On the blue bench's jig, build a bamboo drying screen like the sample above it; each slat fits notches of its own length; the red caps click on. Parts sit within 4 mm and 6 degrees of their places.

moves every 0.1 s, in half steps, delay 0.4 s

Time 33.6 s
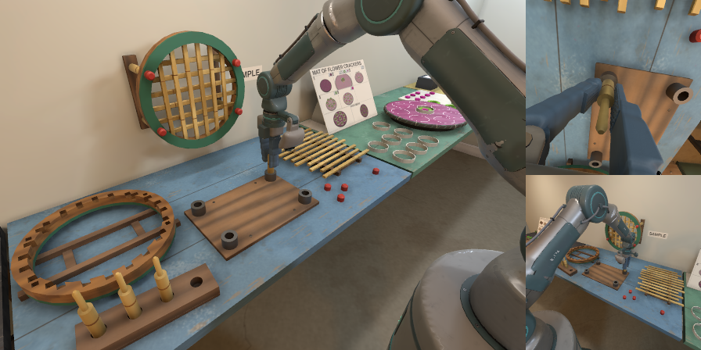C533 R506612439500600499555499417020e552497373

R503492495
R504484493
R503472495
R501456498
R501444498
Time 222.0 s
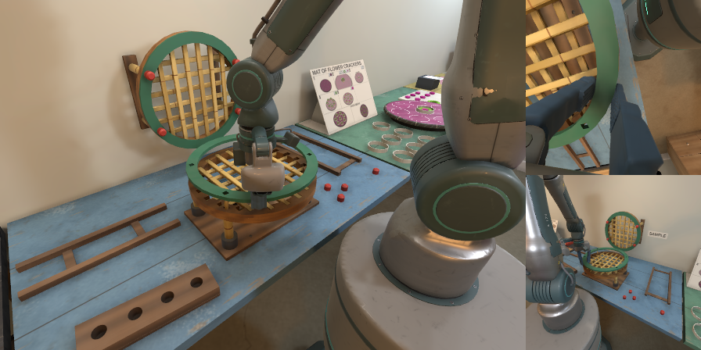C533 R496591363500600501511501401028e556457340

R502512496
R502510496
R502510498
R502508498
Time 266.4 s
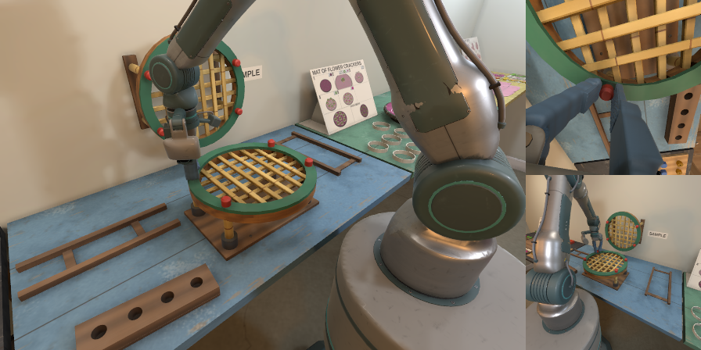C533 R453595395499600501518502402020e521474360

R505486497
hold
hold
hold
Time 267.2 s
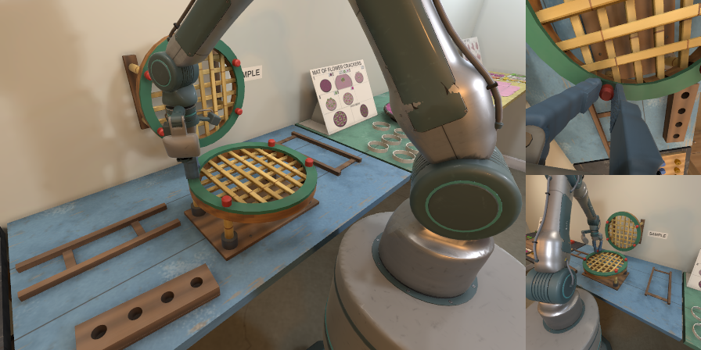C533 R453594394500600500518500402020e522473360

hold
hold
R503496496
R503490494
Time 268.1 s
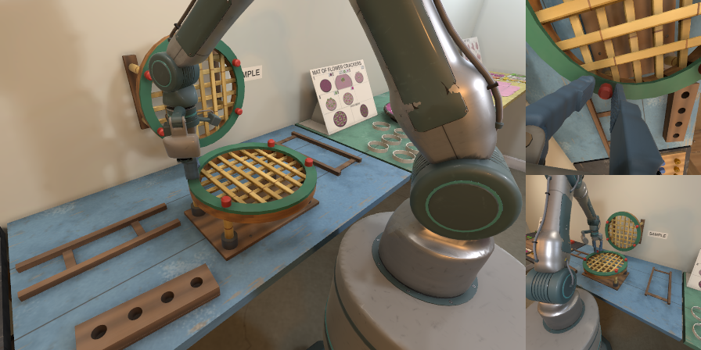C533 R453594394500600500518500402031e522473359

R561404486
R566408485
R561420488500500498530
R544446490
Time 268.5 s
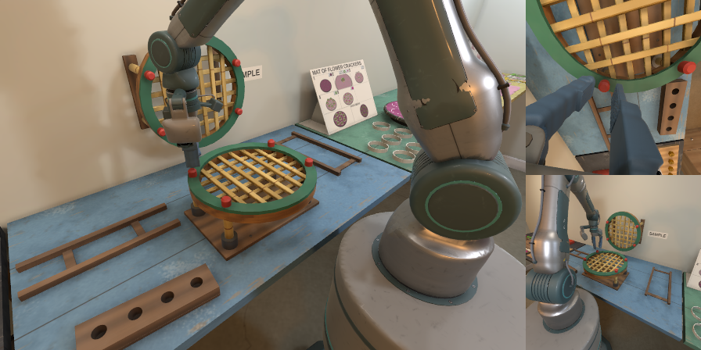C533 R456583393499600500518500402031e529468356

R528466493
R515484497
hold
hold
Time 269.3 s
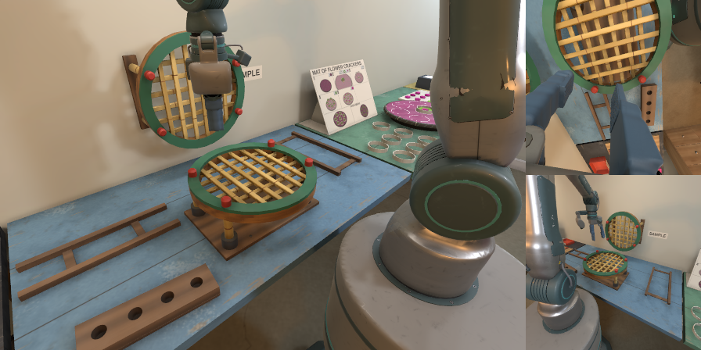C533 R472559390500600500518500402061e549459347

hold
hold
hold
hold
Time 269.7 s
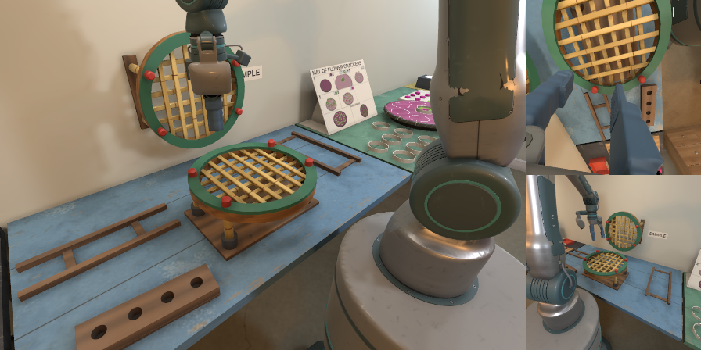C533 R472559390500600500518500402061e549459347

hold
hold
hold
hold
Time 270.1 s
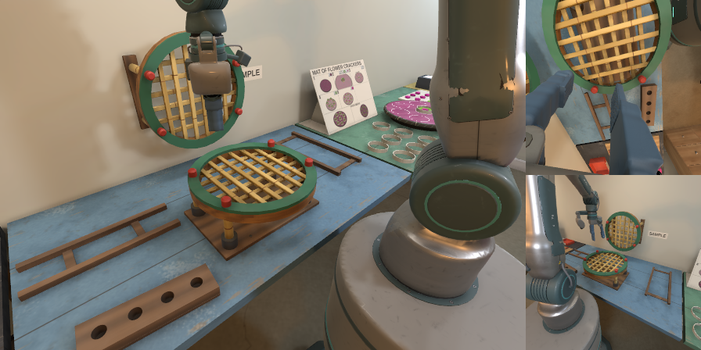C533 R472559390500600500518500402061e549459347

done
